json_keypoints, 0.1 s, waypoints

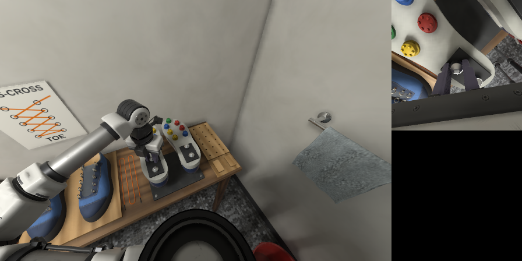R 548 178 172, 0 0 -100, -18 -98 0, 22. Base. Camera 251 2 640, 70 1 -72, 2 -100 0
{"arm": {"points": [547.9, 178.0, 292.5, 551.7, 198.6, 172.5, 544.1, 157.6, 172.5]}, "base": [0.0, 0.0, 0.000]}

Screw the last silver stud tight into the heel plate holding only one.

{"arm": {"points": [548.2, 178.3, 293.3, 554.0, 202.7, 173.4, 542.4, 154.1, 173.3]}, "base": [-0.2, 0.0, 0.000]}
